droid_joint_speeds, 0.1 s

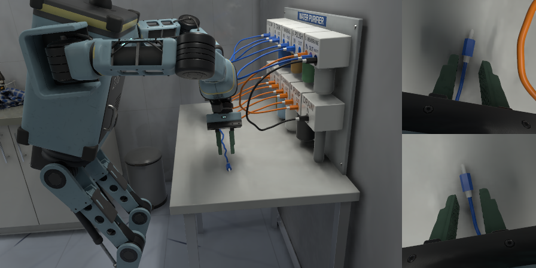R joints 113 16 -120 97 -97 89 -8, 450 -155 53, 1 -47 -88, -100 -1 -1, 28. L joints 112 34 -119 106 -105 90 -15, 446 266 55, 0 47 -88, 100 1 0, 28. Torso joints 453. Base. Camera 391 -1135 529, -2 92 -39, 100 -1 -7

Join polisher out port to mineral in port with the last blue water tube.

[-0.06, 0.04, -0.06, -0.02, -0.09, -0.07, -0.05, 0.74, -0.08, 0.05, -0.05, -0.04, -0.10, -0.08, -0.03, 0.74, 0.000, 0.000, 0.000, 0.00]
